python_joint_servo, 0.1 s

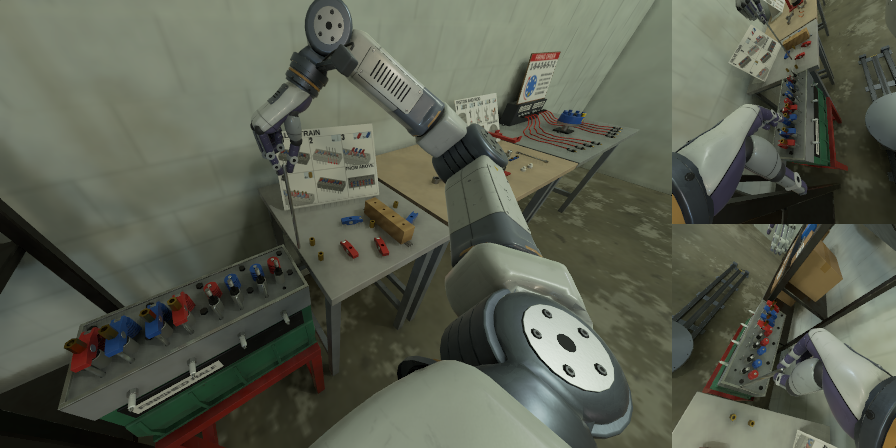R joints 100 57 -63 96 118 -91 -25, 486 -231 356, 0 0 -100, 28 96 0, 0, tips 15 36 124, 16 54 126, 6 45 64, -10 42 58, -21 41 52. L joints 64 63 -20 112 113 -102 -17, 409 285 320, 1 0 -100, -34 94 0, 96, tips 15 12 123, 21 -106 124, 4 -106 125, -13 -107 122, -28 -104 102. Torso joints 629. Base. Head -40 40. Camera 115 -54 550, 59 -49 -64, -64 -77 0
right.servo_j([1.737, 1.002, -1.106, 1.678, 2.058, -1.583, -0.441])
right.gripper.move(0.000)
right.move_thumb(0.015, 0.036, 0.124)
right.move_index(0.016, 0.054, 0.126)
right.move_middle(0.006, 0.045, 0.064)
right.move_ring(-0.010, 0.042, 0.058)
right.move_little(-0.021, 0.041, 0.052)
left.servo_j([1.123, 1.107, -0.346, 1.958, 1.966, -1.787, -0.300])
left.gripper.move(0.096)
left.move_thumb(0.015, 0.012, 0.123)
left.move_index(0.021, -0.106, 0.124)
left.move_middle(0.004, -0.106, 0.125)
left.move_ring(-0.013, -0.107, 0.122)
left.move_little(-0.028, -0.104, 0.102)
torso.move(0.629)
base.move(0.000, 0.000, 0.000)
head.move(-0.695, 0.701)

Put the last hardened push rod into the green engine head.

right.servo_j([1.693, 0.948, -1.104, 1.733, 2.062, -1.537, -0.439])
right.move_thumb(0.016, 0.044, 0.122)
right.move_index(0.017, 0.046, 0.123)
right.move_ring(-0.011, 0.042, 0.057)
left.servo_j([1.122, 1.107, -0.346, 1.959, 1.965, -1.786, -0.299])
